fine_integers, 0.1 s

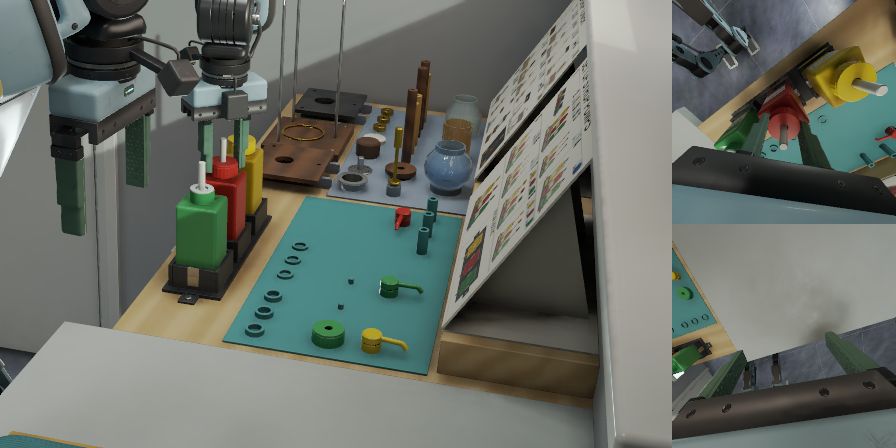R 443 -263 309, 0 -1 -100, 0 -100 1, 110. L 352 237 145, 0 0 -100, 68 73 0, 40. Base. Camera 887 -1062 717, -24 87 -43, 95 30 6
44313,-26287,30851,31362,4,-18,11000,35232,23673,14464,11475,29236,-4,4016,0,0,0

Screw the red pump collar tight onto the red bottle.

44325,-26339,30846,31367,1,-13,11000,35238,23532,14465,12222,28931,-5,3076,-7,5,-1
